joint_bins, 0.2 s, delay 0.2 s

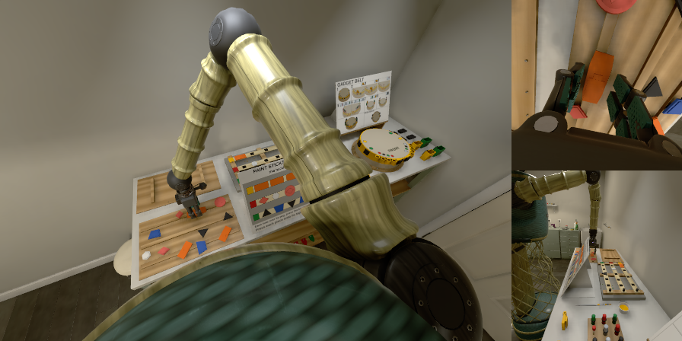R joints 113 1 30 108 -74 -29 -1, 619 28 45, -1 1 -100, -100 9 1, 48. Torso joints 823. Base. Head -27 50. Camera 120 -36 817, 58 -29 -76, -45 -89 0

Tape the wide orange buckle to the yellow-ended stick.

128 127 128 128 127 129 129 57 128 128 128 128 128 128
